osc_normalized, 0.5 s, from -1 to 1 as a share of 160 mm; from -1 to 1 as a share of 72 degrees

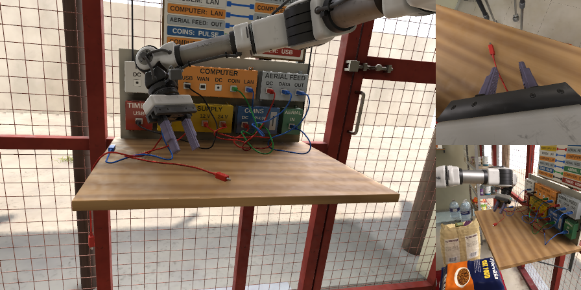R 712 -28 64, -63 3 -78, 3 100 1, 44. Base. Camera 254 361 231, 65 -71 -26, -72 -69 7

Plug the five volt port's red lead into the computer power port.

[-0.038, -0.041, 0.007, -0.001, 0.058, 0.106, 0.19, 0.000, 0.000, 0.000]
